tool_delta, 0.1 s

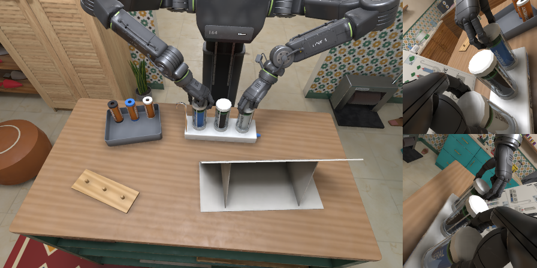R 3 612 590, -1 100 0, 97 1 -23, 49, tips 14 9 105, 22 70 105, 5 71 105, -8 34 50, -18 33 45. L 181 612 579, 1 100 0, 77 -1 63, 49, tips 13 -11 104, 20 -72 105, 5 -72 105, -8 -34 50, -18 -34 44. Base. Camera 775, 1 80 59, 100 -2 0

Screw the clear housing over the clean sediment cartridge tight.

R500499500499501546485t503542486i496476495m499476493r500500499l500500499 L500498501502501547485t504458485i498524496m500524493r499499498l500500500 B500500500
